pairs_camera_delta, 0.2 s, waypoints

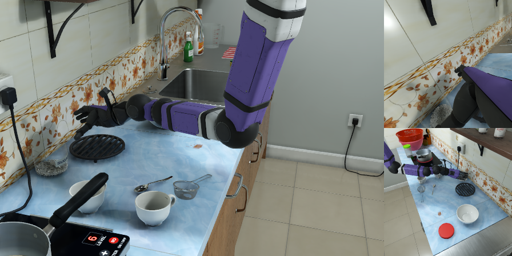R -351 0 1262, -84 55 -1, -27 -38 88, 93, tips 16 -37 105, 21 131 99, 4 132 103, -13 133 99, -32 124 76. Base. Camera 645, 2 -91 -40

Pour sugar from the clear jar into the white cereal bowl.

position x=+0 y=+18 z=+8 thumb thumb_x=-1 thumb_y=+0 thumb_z=+1 middle middle_x=+0 middle_y=+0 middle_z=+0 ring ring_x=+0 ring_y=+0 ring_z=+0 little little_x=+0 little_y=+0 little_z=+0
